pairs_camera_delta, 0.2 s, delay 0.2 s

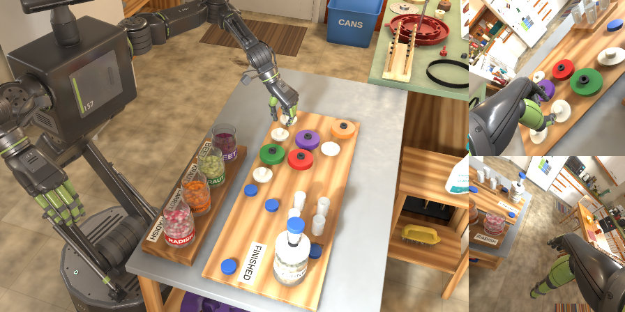R -364 94 947, 0 73 68, 83 38 -41, 96, tips 15 -12 123, 21 106 124, 4 106 125, -13 107 122, -28 104 102. L 154 -116 1476, 1 74 67, -82 -38 43, 18, tips 15 -24 124, 15 -70 125, 6 -44 74, -10 -40 66, -21 -39 60. Base. Camera 991, 0 -74 -68

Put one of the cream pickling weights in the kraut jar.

R: position x=+0 y=+0 z=+0 rotation rx=+0.1 ry=+0.0 rz=+0.0 | L: position x=+0 y=+2 z=-1 rotation rx=-0.1 ry=+0.0 rz=-0.1 grip=+1 thumb thumb_x=+0 thumb_y=+0 thumb_z=+0 index index_x=+0 index_y=+0 index_z=+0 middle middle_x=+0 middle_y=+0 middle_z=-1 ring ring_x=+0 ring_y=+0 ring_z=+0 little little_x=+0 little_y=+0 little_z=+0 | base forward=+0 left=+0 turn_left=+0.0
